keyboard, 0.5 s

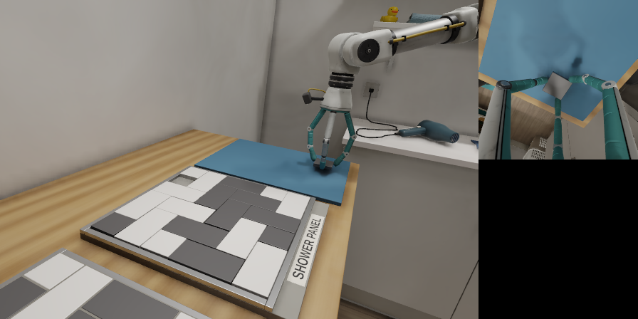R 261 268 742, 0 100 0, 41 0 91, 52, tips 0 -32 199, 29 16 199, -29 16 199. Base. Camera 303, 3 36 93, 100 -8 0

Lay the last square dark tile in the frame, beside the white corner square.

> a123 r8 s53 x15
